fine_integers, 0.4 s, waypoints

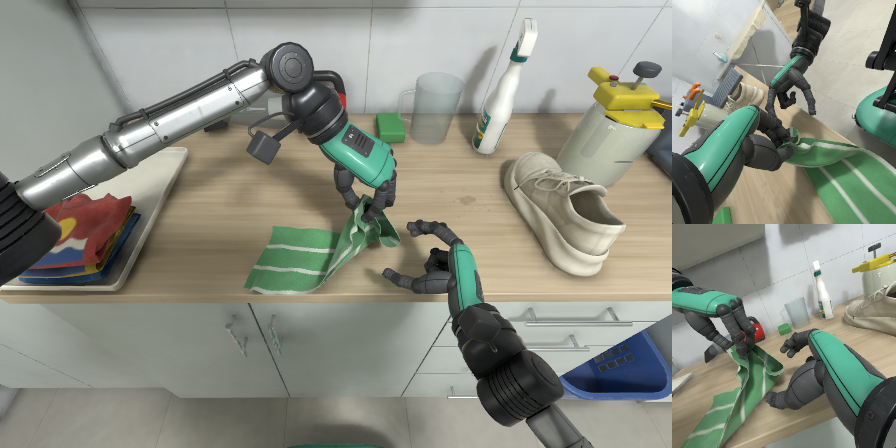R 396 -104 969, 61 68 -41, 80 -54 28, 67, tips 14 6 124, 24 88 125, 6 88 125, -10 40 66, -21 39 59. L 441 -40 1013, 8 -3 -100, 35 94 0, 0, tips 15 -40 123, 23 -54 125, 5 -52 124, -10 -43 56, -22 -41 51. Base. Head 0 46. Camera 105 0 1370, 65 0 -76, 0 -100 0
39553,-10432,96926,-20285,-13305,-15124,6695,1449,578,12440,2358,8769,12518,645,8779,12534,-975,4021,6592,-2138,3904,5950,44097,-4022,101277,5372,30091,-215,0,1530,-4028,12346,2300,-5403,12524,467,-5225,12393,-1007,-4331,5582,-2182,-4137,5084,0,0,0,11,8013

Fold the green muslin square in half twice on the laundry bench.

40451,-10013,96442,-20283,-13321,-15126,6722,1451,547,12439,2352,8735,12515,642,8800,12536,-978,4023,6598,-2112,3906,5959,44090,-4007,101289,5374,30089,-223,0,1844,-6217,11372,2068,-4198,12016,491,-4293,11906,-1019,-4359,5562,-2143,-4137,5083,-2,-1,1,16,8012
